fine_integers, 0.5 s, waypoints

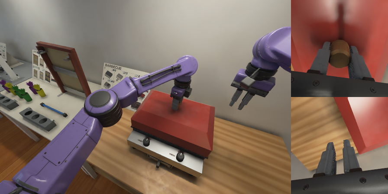R 526 -244 1127, 0 0 -100, 47 88 0, 18. L 593 -40 1015, 0 0 -100, 92 -40 0, 37. Base. Camera 132 18 1444, 74 17 -65, 22 -98 0
52633,-24417,112707,7583,30478,-13,1812,59269,-3996,101470,26282,17165,-4,3697,0,0,0

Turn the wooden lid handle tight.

52691,-24422,112676,7586,30483,-14,1812,59296,-3994,101449,31382,-992,-20,2704,24,0,-1
